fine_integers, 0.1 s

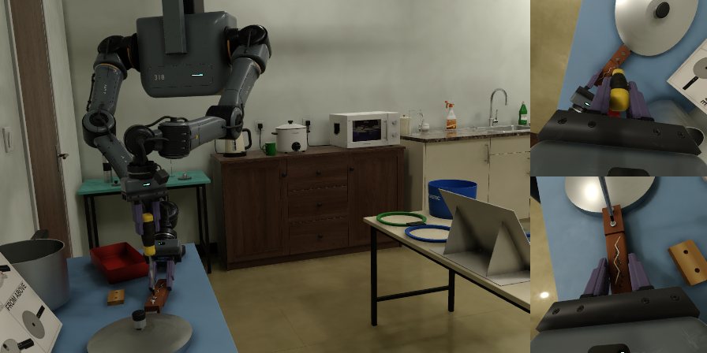R 525 75 34, 69 17 -71, 23 -97 0, 34. L 601 90 213, 0 0 -100, 68 -73 0, 29. Base. Camera 1608 592 513, -96 -20 -17, -20 98 -4
52506,7479,3444,-28005,-3329,-11607,3421,60083,9015,21260,29220,11539,-3,2851,0,0,0

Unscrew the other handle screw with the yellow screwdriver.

52521,7487,3457,-28004,-3353,-11584,0,60041,9105,21161,30604,7093,-3,0,4,-9,1
